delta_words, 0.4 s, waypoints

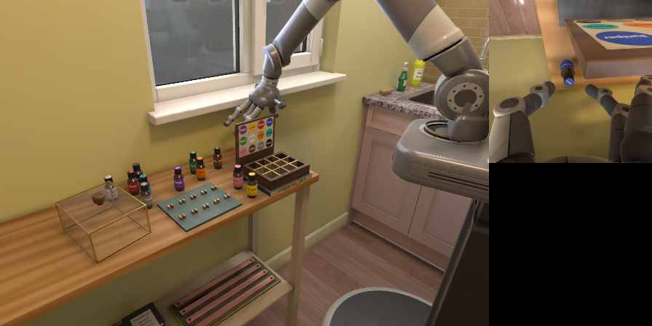R 48 436 1166, -22 97 13, -82 -11 -57, 53, tips 0 -39 176, 30 119 162, 0 37 178, -30 125 157. Base. Camera 543, 0 45 89, 100 1 0

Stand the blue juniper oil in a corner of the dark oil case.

R down 16 ccw 2 close 25t500514500i500506494m500487500r500500500
